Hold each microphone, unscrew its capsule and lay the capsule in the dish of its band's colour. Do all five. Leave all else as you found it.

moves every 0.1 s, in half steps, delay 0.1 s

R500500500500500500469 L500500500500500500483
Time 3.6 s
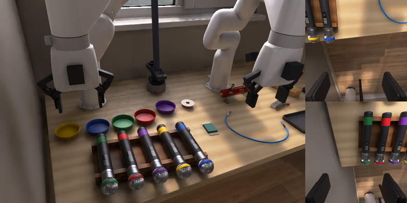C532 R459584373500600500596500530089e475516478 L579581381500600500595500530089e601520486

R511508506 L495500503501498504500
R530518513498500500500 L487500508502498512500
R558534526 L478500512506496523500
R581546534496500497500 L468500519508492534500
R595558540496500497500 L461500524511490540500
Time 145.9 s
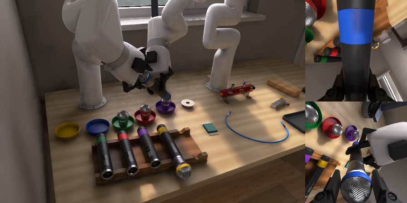C532 R498585423544568559542426553057e461510486 L508603436500567426590468471035e584507524

R502500500535552544500e528512503
R498500500515522517500
R498500500502504502500
hold
hold
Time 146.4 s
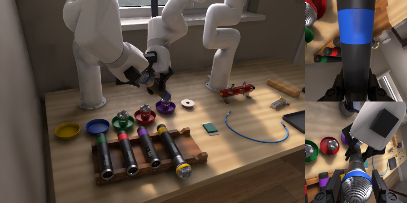C532 R498585424545568558578439511057e466512487 L508603436500567426590468471035e584507524

R500500500499496496460
R500500500492486488460
R500500500473460465460
R502500500455432442500
R500500500445418430460
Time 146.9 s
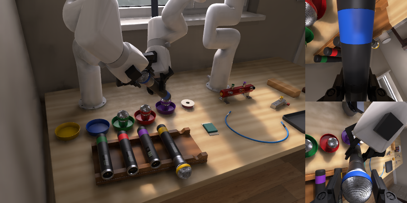C532 R498585424545568559569432526051e464511486 L508603436500567426590468471035e584507524

R500500500443414428490
R498500500444414426490e478494498 L500498500500500500500
R498500500444414426490
R500500500442414425500 L500498500
R500500500443416428500
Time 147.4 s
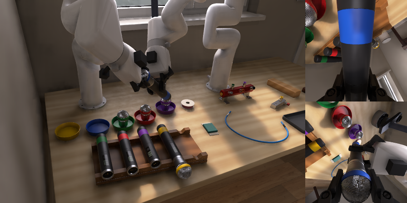C532 R498585424545567559480443580046e456509485 L508603436500567426590467470035e584507524

R500500500444416426500
R500500500444416426500
R500500500442414425500
R500500500444416426500e494498501
R500500500444416424500e496500501
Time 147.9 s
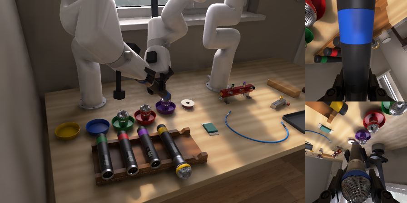C532 R498585424544568559413517545046e451507484 L508603436500567425590467470035e584507525

R500500500444416426500
R500500500444414424500
R500500500444414424500
R500500500444414424500
R500498500444416426500
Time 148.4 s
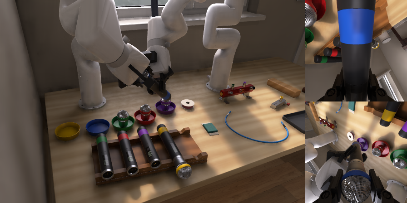C532 R497585423544568559444572459046e449507484 L508603436500567426589467470035e584507524

R500498500446416426500
R498498498446414424500
R498498498444412424500
R498498498444412424500
R498498498444414426500
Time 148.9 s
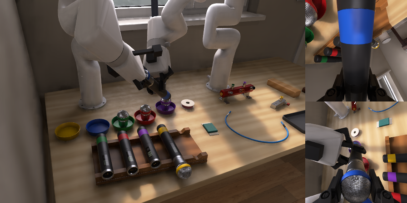C532 R497585423544568558538544419046e446507483 L508603436500567426590467470035e584507524

R498498498449420431500e499500496
R498496498467446454500
R498496498487478482500
hold
R498498498500500500500
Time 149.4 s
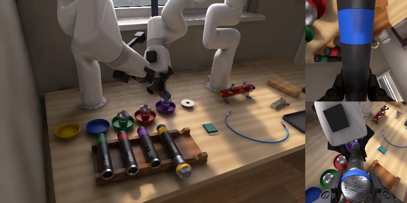C532 R497585423545568559584490447046e446506483 L508603436500567426590467471035e584507524

hold
hold
R500500500503504505511
R500502502508514512500
R500502502527540535500
R502502502545568558500
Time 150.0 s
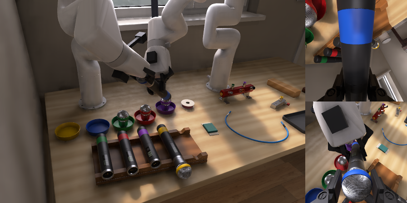C532 R497585423545568558581496442055e446507483 L508604436500567426590467471035e584507524

R502500500555582572500
R500500500556586574500
R498500500556588574500
R500500502557586572500
R502500500557586572500e514502500
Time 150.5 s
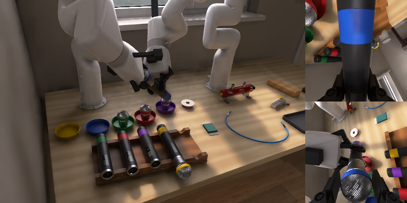C532 R497585423545568558505563422057e447507484 L508603436500567426590467471035e584507524

R500500498557586572500
R500500500556586574500
R498500500556586574500
R500500500557584572500
R502500500557586572500
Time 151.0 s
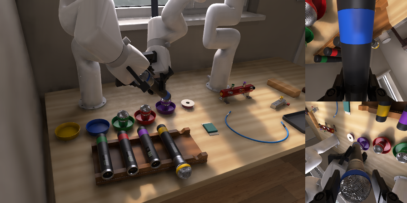C532 R497585423545568558422562488057e449507484 L508603436500567426590467471035e584507524

R502500500556586574500e516504503
R500500500556586574500e520504503
R498500500556584574500e516504503
R498500500556586574500e514504502
R502500500556586574500e516504503
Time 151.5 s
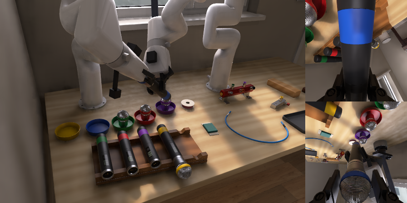C532 R497585423544568559426490567057e453508485 L508603436500567426590467471035e584507524

R500500500557586572500e518504503
R500500500557584572500e520506503
R500500500556586574500
R502500500556586574500
R500498500556586574500
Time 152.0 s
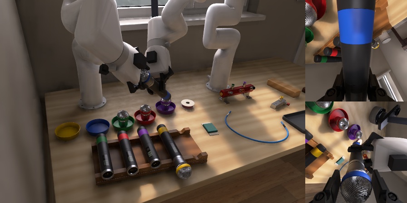C532 R498585423544568558514430570057e458509485 L508603436500567426590467471035e584507524

R500500500556586574500e532512503
R500500500553580570500e538514502
R500500500535552544500
hold
hold
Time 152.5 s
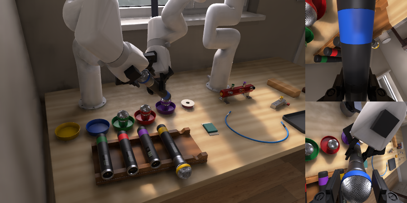C532 R497585423545568558578439512057e465512486 L508603436500567426590467471035e584507524

hold
R500500500497496495460
R500500500492488488460
R500500500473460465460
R500500500455432442460
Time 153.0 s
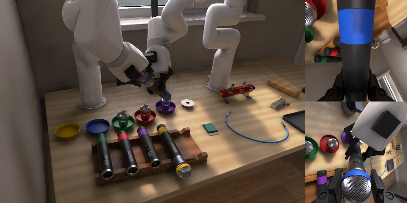C532 R498585423545568558573435519048e465511486 L508603436500567426590467471035e584507524

R500500500445418430490
R500500500443416428490e474492498
R500500500444414426490e478494496
R500500500444414426500
R500500500443416428500
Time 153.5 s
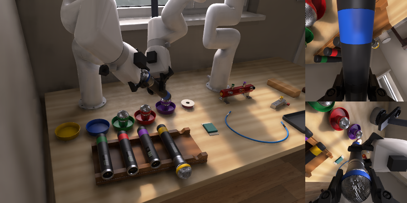C532 R498585423545567559490438578046e457509485 L508603436500567426590467470035e584507524

R500500500442414425500
R500502500444414426500
R500500500444416426500
R500500500442414425500
R500500500442414425500e495500503
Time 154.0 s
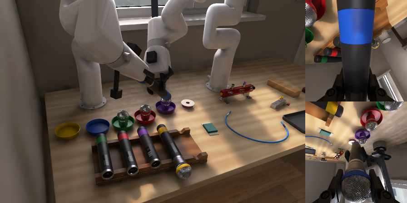C532 R497585423544568559415509553046e451507484 L508603436500567425590467470035e584507524

R500500500444416426500e496500501
R500500500444416426500e494498501
R500500500444416426500e490498498
R500500500444414424500e490498498
R500500500444414426500e492498499
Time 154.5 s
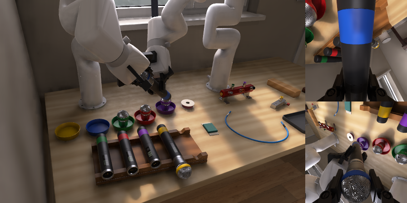C532 R497585423544568558436569467046e449507484 L508603436500567426590467470035e584507525

R500500500444414426500e492498499
R500498500444414424500e492498497
R498498500446414424500
R498498498446414426500
R498498498446414426500
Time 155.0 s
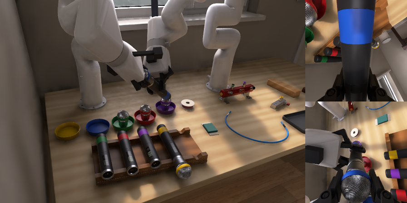C532 R497585423544568558529551419046e447507484 L508603436500567426590467470035e584507524

R498498498444414426500
R498496498447420430500
R498498498465446454500
hold
hold
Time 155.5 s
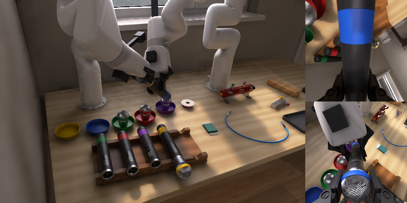C532 R497585423545568558584490447046e445506483 L508603436500567426590467470035e584507524

hold
R500500500503504505511
R500502502508514512500
R502502502527540535500
R502502502545568558500
R502500500555582570500
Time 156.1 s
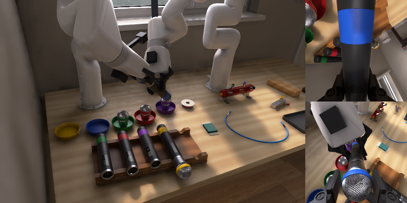C532 R497585423545568558578503437058e445506483 L508603436500567426590467471035e584507525

R500500500557586572500e512502502
R500500500556586574500e514502502
R500500502556586574500e512502502
R498500500558586575500e508502501
R500500500558586575500
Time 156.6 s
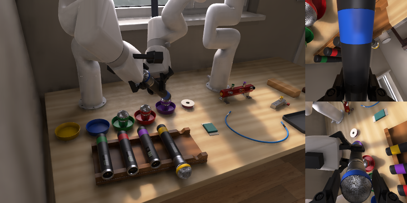C532 R497585423545568558496567425057e448507484 L508603436500567426590467471035e584507524

R502500500556586574500
R500500500556586574500
R498500500556586574500
R500500500556586574500
R502498500556586574500e515504505
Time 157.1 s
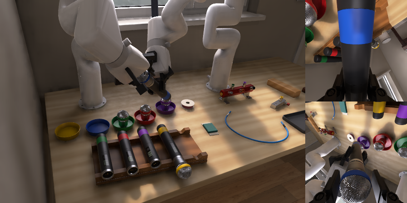C532 R497585423545567559418557497057e449507484 L508603436500567426590467471035e584507524

R500498500556586574500e517504505
R500500500556586574500e518504503
R500500498556586574500
R500500500557584572500
R500500500556586574500
